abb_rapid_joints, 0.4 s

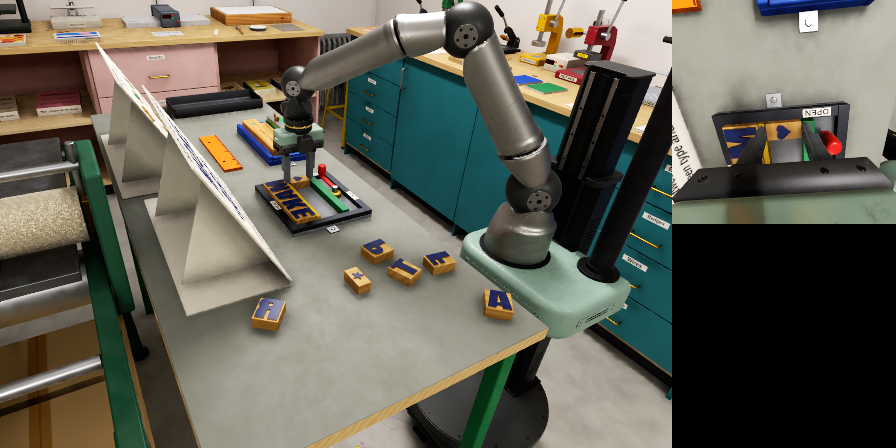R joints 36 28 -8 91 4 61 46, 445 -360 39, 0 0 -100, -100 1 0, 50. Torso joints 394. Base. Camera 891 556 556, -44 -72 -54, -87 50 5
MoveAbsJ [35.9,27.7,-7.7,91.4,3.9,61.3,45.8], vmax, fine, tool0;
g_MoveTo 49.7;
Set_torso [394.0];
Set_base [0.0,0.0,0.0];

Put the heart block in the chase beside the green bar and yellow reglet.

MoveAbsJ [35.9,27.6,-7.8,91.5,3.9,61.3,45.7], vmax, fine, tool0;
g_MoveTo 64.7;
Set_base [0.0,-0.1,0.0];
